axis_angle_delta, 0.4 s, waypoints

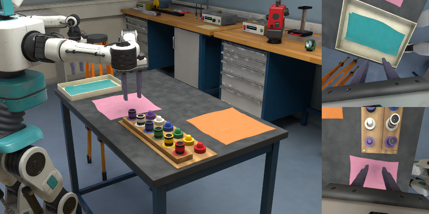R 340 -399 52, -1 -1 -100, -83 56 0, 52. L 509 57 59, 0 0 -100, -100 2 0, 51. Base. Camera -900 -1259 628, 80 46 -39, 49 -87 -2

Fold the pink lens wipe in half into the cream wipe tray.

right position: 1.3 1.1 0.0; rotation: 0.00 0.01 1.00 1.8
left position: 0.0 -0.6 0.0; rotation: 0.01 0.00 -1.00 0.5
base: 0.0 0.0 -2.2
